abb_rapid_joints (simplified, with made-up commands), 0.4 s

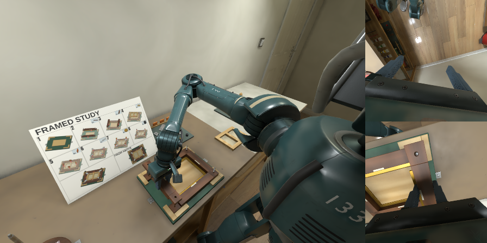R joints 95 63 -109 129 -103 76 -53, 360 -241 887, 8 -1 -100, 86 50 7, 33. L joints -20 123 29 124 119 -78 44, 349 290 1057, 0 0 -100, 0 100 0, 110. Torso joints 382. Base. Camera 398 130 1432, -20 -79 -57, -98 20 6
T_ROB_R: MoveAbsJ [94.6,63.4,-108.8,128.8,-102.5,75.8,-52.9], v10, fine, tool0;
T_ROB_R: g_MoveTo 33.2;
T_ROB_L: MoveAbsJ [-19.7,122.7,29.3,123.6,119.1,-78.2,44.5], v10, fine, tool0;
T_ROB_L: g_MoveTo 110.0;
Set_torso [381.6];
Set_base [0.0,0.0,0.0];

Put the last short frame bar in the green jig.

T_ROB_R: MoveAbsJ [95.0,62.8,-111.2,128.4,-103.7,74.1,-52.4], v30, fine, tool0;
T_ROB_R: g_MoveTo 20.7;
Set_base [-0.1,-0.1,0.0];
